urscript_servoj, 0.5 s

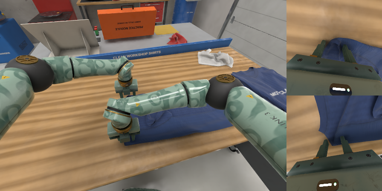R joints 87 -3 -103 97 -131 96 59, 339 82 842, -2 -1 -100, 24 -97 1, 40. L joints 94 17 -110 69 -110 81 39, 571 109 837, 1 0 -100, 17 -99 1, 55. Torso joints 301. Base. Head 3 49. Camera 159 4 1334, 66 3 -75, 5 -100 0
servoj([1.5158, -0.0537, -1.7962, 1.6910, -2.2900, 1.6717, 1.0350]) # right
rq_move(162) # right
servoj([1.6467, 0.2890, -1.9154, 1.1986, -1.9162, 1.4111, 0.6805]) # left
rq_move(127) # left
set_torso([0.301])
set_base([0.000, 0.000, 0.0000])
set_head([0.0492, 0.8503])

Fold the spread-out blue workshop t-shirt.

servoj([1.5100, -0.0548, -1.8003, 1.6860, -2.2931, 1.6669, 1.0351]) # right
servoj([1.6404, 0.2846, -1.9171, 1.1906, -1.9174, 1.4082, 0.6799]) # left
